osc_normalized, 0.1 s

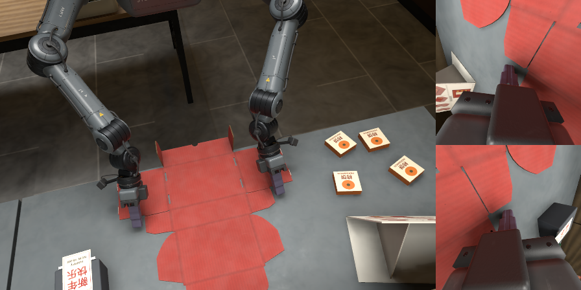R 710 -233 870, 58 -8 -81, 80 -12 58, 0. L 715 214 870, 58 8 -81, -80 -10 -59, 0. Base. Camera 1281 -35 1861, -62 8 -78, 22 97 -8

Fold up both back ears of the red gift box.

[0.001, 0.025, -0.007, 0.000, 0.000, 0.000, 0.99, 0.004, -0.021, -0.007, 0.000, 0.000, 0.000, 0.99, 0.000, 0.000, 0.000]
